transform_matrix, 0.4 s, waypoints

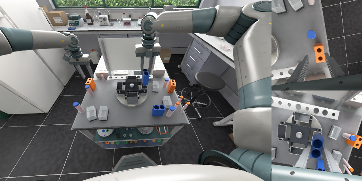R 606 -141 238, -1 -1 -100, -4 -100 1, 36. L 719 276 152, -1 -1 -100, 14 99 -1, 56. Base. Camera 135 -9 599, 66 -9 -75, -14 -99 0
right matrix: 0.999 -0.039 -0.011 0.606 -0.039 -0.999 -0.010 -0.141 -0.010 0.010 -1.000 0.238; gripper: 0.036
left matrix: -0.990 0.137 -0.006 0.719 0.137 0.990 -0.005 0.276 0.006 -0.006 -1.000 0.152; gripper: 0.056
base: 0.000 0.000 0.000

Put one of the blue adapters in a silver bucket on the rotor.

right matrix: 0.996 -0.089 -0.004 0.611 -0.089 -0.996 -0.001 -0.137 -0.003 0.001 -1.000 0.215; gripper: 0.026
left matrix: -0.990 0.140 -0.003 0.723 0.140 0.990 -0.001 0.290 0.002 -0.001 -1.000 0.134
